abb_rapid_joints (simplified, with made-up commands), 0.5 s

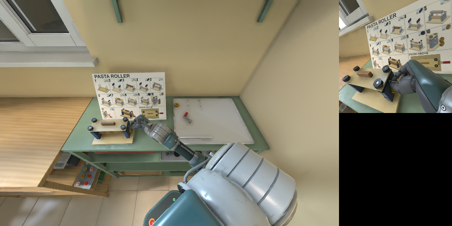R joints -7 20 -11 124 7 -49 81, 516 -105 86, 50 66 -56, 80 -61 1, 0, tips 15 40 124, 16 57 126, 6 44 74, -10 40 66, -22 39 59. Torso joints 722. Base. Head -39 50. Camera 111 -51 619, 50 -40 -77, -63 -78 0
MoveAbsJ [-6.5,19.9,-10.6,123.7,6.9,-49.4,80.6], v10, fine, tool0;
g_MoveTo 0.0;
Set_thumb [15.4,40.0,124.5];
Set_index [16.0,57.0,125.5];
Set_middle [5.7,43.7,74.4];
Set_ring [-9.6,40.2,66.2];
Set_little [-21.6,38.9,59.0];
Set_torso [722.1];
Set_base [0.0,0.0,0.0];
Set_head [-39.0,50.1];

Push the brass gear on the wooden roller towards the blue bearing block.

MoveAbsJ [-7.5,20.9,-9.7,124.8,7.9,-49.4,80.7], v20, fine, tool0;
g_MoveTo 0.1;
Set_thumb [18.6,68.8,109.5];
Set_index [21.8,25.0,109.2];
Set_middle [6.5,43.8,69.1];
Set_ring [-9.6,40.3,61.0];
Set_little [-20.5,40.2,55.6];
Set_base [0.1,0.2,0.0];
